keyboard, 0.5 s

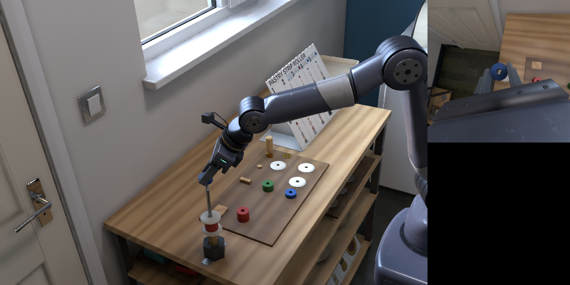R -82 701 971, -58 81 11, 18 -1 98, 36. Base. Camera 984, -5 53 85, 100 9 0

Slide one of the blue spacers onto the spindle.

> d1 f12 x10
